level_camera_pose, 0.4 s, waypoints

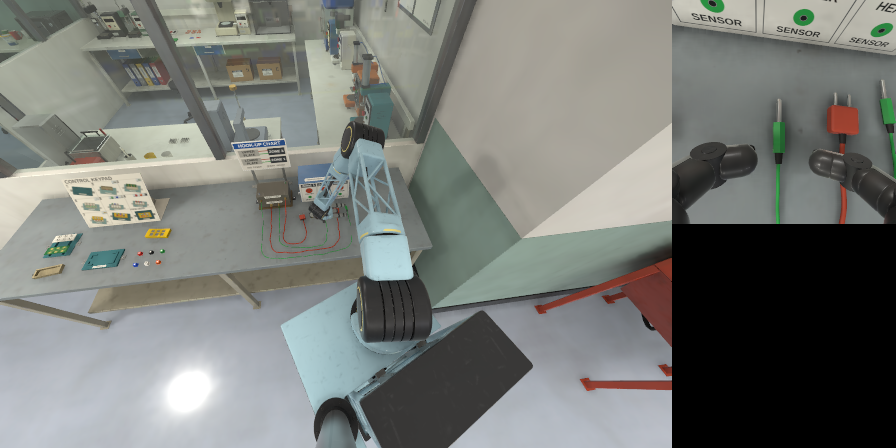R -69 1100 852, 5 84 54, 98 -13 12, 42, tips 0 -34 158, 30 123 159, 0 31 160, -30 124 157. Camera 1970, 0 82 58, 100 0 0
R483775463505584554598487512042t500500500i500500500m500500500r500500500

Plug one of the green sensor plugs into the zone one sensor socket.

R484775463505584554598487512042i500502498r500500501
